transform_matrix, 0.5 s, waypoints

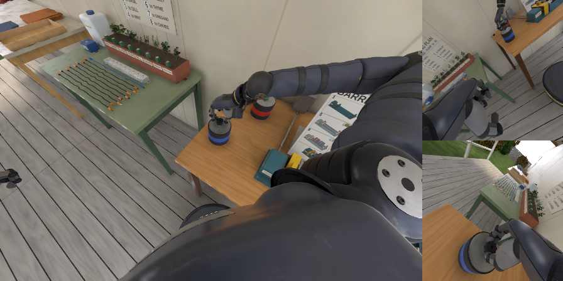R 428 -219 961, 0 0 -100, 82 58 0, 21, tips 14 28 124, 24 63 125, 6 64 125, -10 42 56, -22 42 51. L 388 402 1042, 0 0 -100, -50 86 0, 21, tips 17 -22 106, 17 -73 107, 6 -43 74, -10 -40 66, -22 -39 59. Base. Camera 110 -28 1406, 47 -22 -85, -43 -90 0
right matrix: -0.579 0.815 -0.004 0.428 0.815 0.579 0.001 -0.219 0.003 -0.003 -1.000 0.961; gripper: 0.021; thumb: 0.014 0.028 0.124; index: 0.024 0.063 0.125; middle: 0.006 0.064 0.125; ring: -0.010 0.042 0.056; little: -0.022 0.042 0.051
left matrix: -0.864 -0.503 0.003 0.388 -0.503 0.864 0.000 0.402 -0.002 -0.002 -1.000 1.042; gripper: 0.021; thumb: 0.017 -0.022 0.106; index: 0.017 -0.073 0.107; middle: 0.006 -0.043 0.074; ring: -0.010 -0.040 0.066; little: -0.022 -0.039 0.059
base: 0.000 0.000 0.000

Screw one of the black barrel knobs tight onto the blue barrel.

right matrix: 0.265 0.964 -0.005 0.431 0.964 -0.265 -0.001 -0.221 -0.002 -0.005 -1.000 0.956; gripper: 0.006; thumb: 0.018 0.057 0.113; index: 0.022 0.049 0.120; middle: 0.006 0.052 0.120; little: -0.021 0.042 0.052
left matrix: -0.864 -0.503 0.001 0.390 -0.503 0.864 0.000 0.401 -0.001 0.000 -1.000 1.040; gripper: 0.022; thumb: 0.016 -0.021 0.106; index: 0.017 -0.073 0.108; little: -0.021 -0.039 0.059
